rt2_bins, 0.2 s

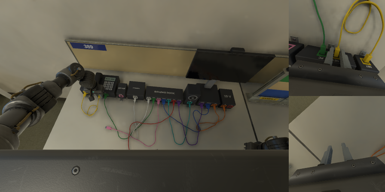R 197 -530 76, 0 1 -100, 42 91 1, 30. L 574 310 43, 8 0 -100, 11 99 1, 21. Base. Head 0 60. Camera 116 0 829, 50 0 -87, 0 -100 0

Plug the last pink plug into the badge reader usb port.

0 128 128 128 128 128 128 184 127 127 133 128 128 129 191 128 128 128 128 128
